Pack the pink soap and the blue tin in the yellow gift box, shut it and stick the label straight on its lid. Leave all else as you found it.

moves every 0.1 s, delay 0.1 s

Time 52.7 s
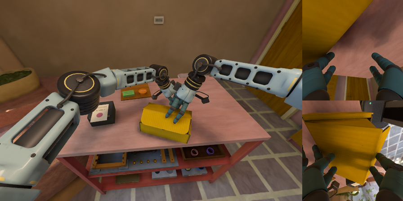C541 R521595340463593492471480406091t518452631i519559629m481551631r481452631e586536283 L529608376545587521458500591083t518551631i519452631m481450631r481551631e450548311 E510541

Ri500475502 Li500496499
Ri500473502m500495501 Li500495499
Ri500471502 Li500494499
Ri500470501m500494501 Li500493499
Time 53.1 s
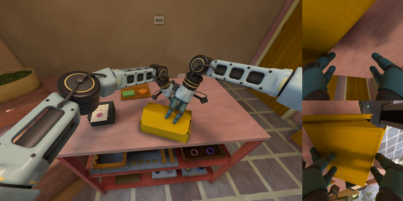C541 R521595341464593490471479407090t518452631i519558630m481551630r481452631e585537284 L529608376545587521457500590082t518551631i519453631m481450631r481551631e450548311 E510541

Ri500469501m500494502 Li500492499
Ri500470500m500494502 Li500491499
Rt500502500i500488501m500493501r500504500 Li500490499
Rt500506500m500490500r500509500 Li500489498
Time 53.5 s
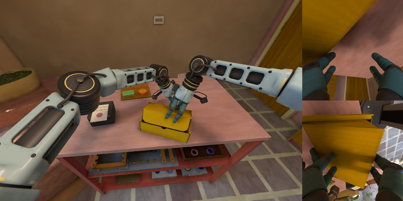C541 R521596341465593491471480406079t518452631i519547631m481548632r481453631e585537283 L529608376545587521457500590082t518551631i519453632m481450631r481551631e450548311 E510541

Rt500505500i500496500m500492500r500508500 Li500489498
R500499500504500499500t500502500i500497500m500494500r500503500 Li500489498
R500494497512500498500t500500501i500498500m500495500r500498500 Li500489498
R499487494520500498500t500499500i500498500m500496500r500496500e518477481 Li500489498
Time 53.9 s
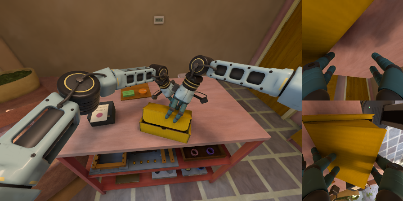C541 R522595340466594494471484406080t518455631i519551631m481549631r481459631e586535282 L529608376545587521457500591084t518551631i519451632m481450631r481551631e450548311 E510541

R499480490525500500500t500497500m500499501r500493500e526475474 Li500489497
R499473488525499505500i500495501 Li500489497
R499475488517499507500i500493501m500499500 Li500489497
Ri500491502
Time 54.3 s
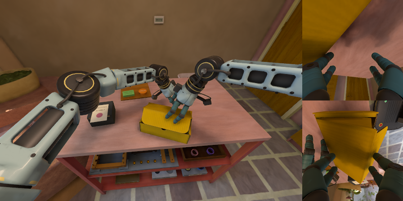C541 R521588338463591518471507405084t518452631i519553630m481548632r481453631e594529274 L529608376545587521458500591088t518551631i519448631m481450631r481551631e450548310 E510541

Ri500491502m500500499
R499497499i500491501
Rm500501500 Li500494499
R499500499500500500500i500491500 L499499498
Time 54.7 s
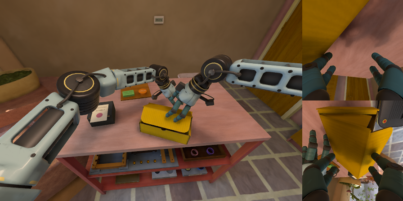C541 R521587337461590520471509405082t518452631i519550631m481548631r481452631e596528272 L529608376545587521458500591089t518551631i519446630m481450631r481551631e450548310 E510541

Li500495499
Li500496499
hold
Ri500492501 Li500497500
R500499500 Li500498500
R500493498502499504500
R500485497503499510500 Li500498500
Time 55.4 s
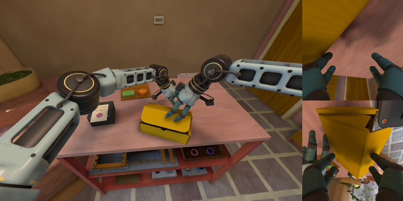C541 R521586337461590519471508405079t518452631i519548631m481548631r481452631e596528272 L529608376545587521458500591089t518551631i519446631m481450631r481551631e450548311 E510541

R501480495502499516500 Li500499500
R501477494499499520500
R501482495498499517500i500498500 Li500500499
R501489496498499511500i500504500 Li500501500
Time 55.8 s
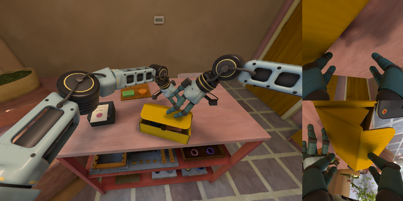C541 R521580336447582520471504404073t518452631i519542632m481548631r481452631e601531269 L529608376545587521458500591089t518551631i519446631m481450631r481551631e450548311 E510541

Ri500506499
Li500501500
Li500502500
Ri500502500
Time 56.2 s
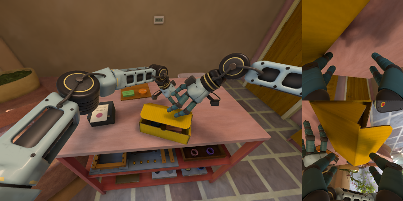C541 R521579335441579518471501404079t518452631i519548631m481548631r481452631e604534267 L529608376545587521458500591087t518551631i519448631m481450631r481551631e450548311 E510541

hold
hold
R498500499
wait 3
R499499499
